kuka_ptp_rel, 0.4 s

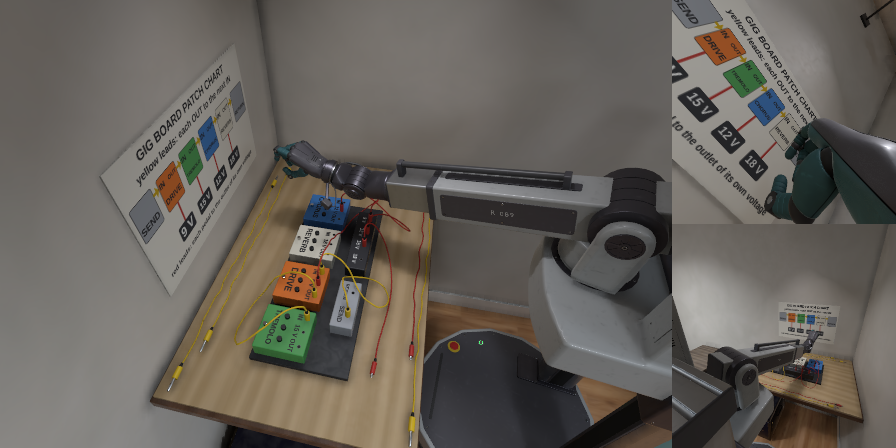R joints 10 74 85 -17 26 7, 814 -101 252, 88 -14 -46, 48 10 87, 10, tips 18 28 104, 18 68 105, 6 36 87, -8 31 78, -18 32 70. Torso joints 695. Base. Camera 368 641 902, 25 -65 -72, -94 -34 -1

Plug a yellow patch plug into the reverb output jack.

PTP_REL {A1 1.89, A2 1.06, A3 8.0, A4 -7.72, A5 -4.53, A6 -0.51}
GRIP(9.7)
